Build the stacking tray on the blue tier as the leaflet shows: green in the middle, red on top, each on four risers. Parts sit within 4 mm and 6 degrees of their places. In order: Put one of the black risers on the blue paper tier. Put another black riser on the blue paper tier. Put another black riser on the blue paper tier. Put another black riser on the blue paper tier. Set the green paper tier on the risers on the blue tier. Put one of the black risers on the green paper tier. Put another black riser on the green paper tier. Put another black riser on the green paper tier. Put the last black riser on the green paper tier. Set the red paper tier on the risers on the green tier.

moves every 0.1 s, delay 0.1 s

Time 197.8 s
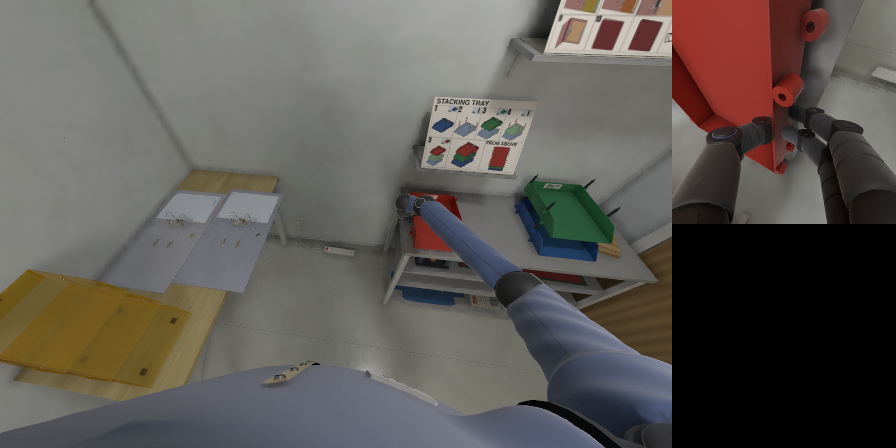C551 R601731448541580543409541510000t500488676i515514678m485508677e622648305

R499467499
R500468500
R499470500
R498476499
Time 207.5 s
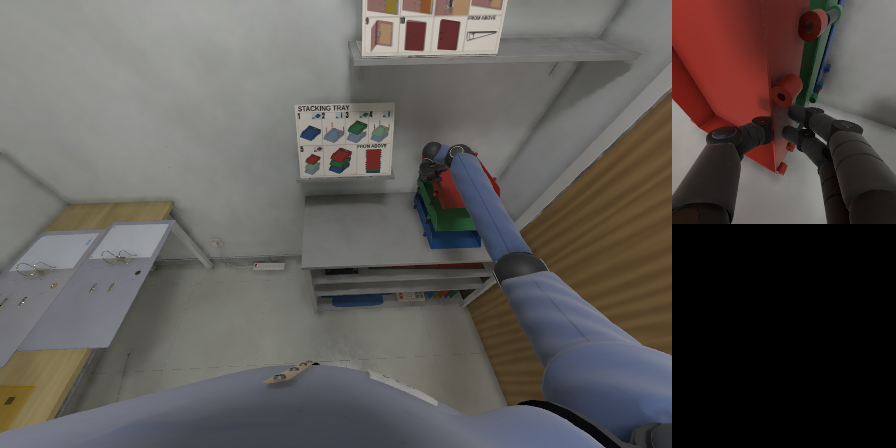C551 R617680466539580547410544499000t500488676i515514678m485508677e620640315

hold
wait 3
R498497499
R498499499
R498500499
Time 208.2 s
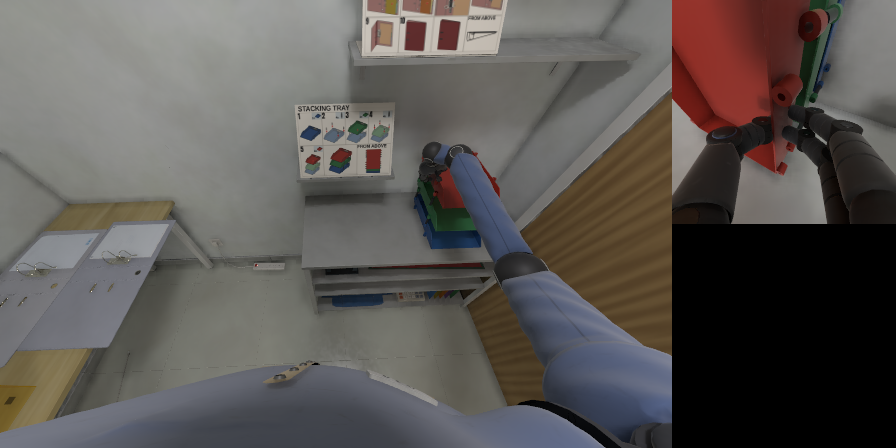C551 R617680467539580547410544499000t500488676i515514678m485508677e620640315

R498500499
R498499498t500523488m500488495
R498500498
R498500499
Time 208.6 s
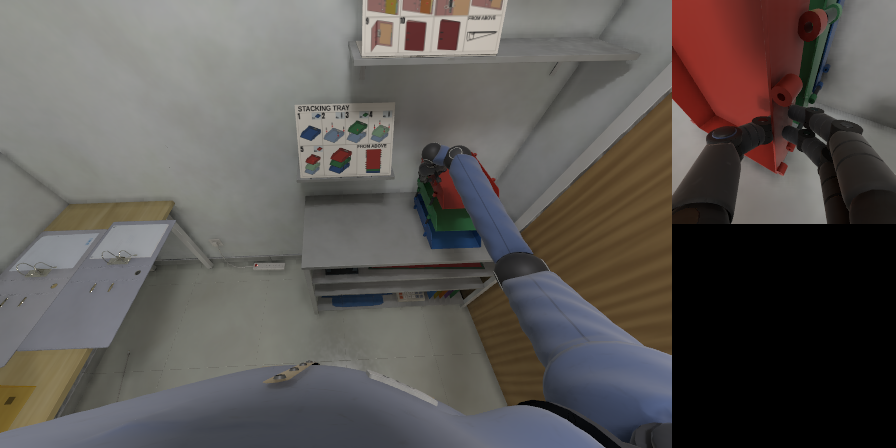C551 R617681467539580547410544499000t500488676i515514678m485508677e621640314

R498500499
R499501498
R499502498
R498502499500500499500
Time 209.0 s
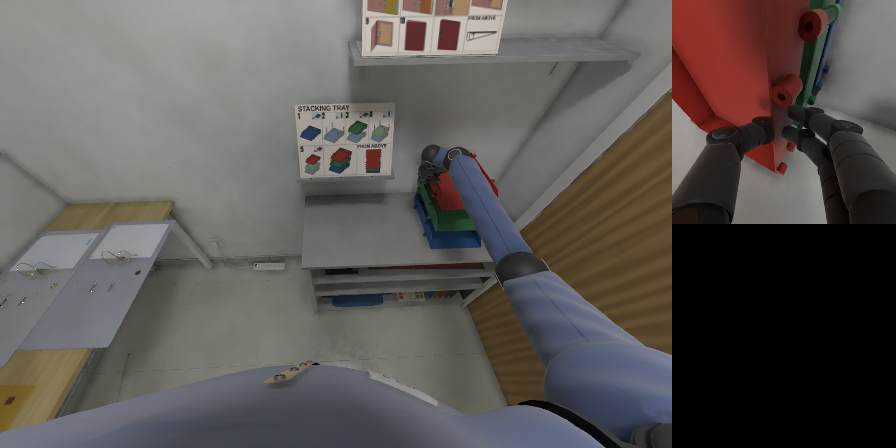C551 R617683467539580547410544499000t500488676i515514678m485508677e621640314

R498502499
R499502498500500499500
R499502498
R498500499500500499500
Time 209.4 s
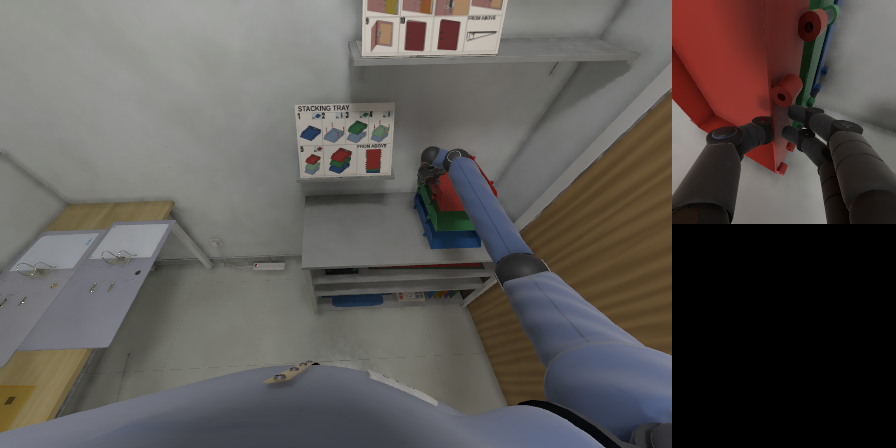C551 R617685467538580547410543499000t500488677i515514678m485508677e621640314

hold
hold
hold
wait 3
R499500499500500500500t500512494i500490496m500494497
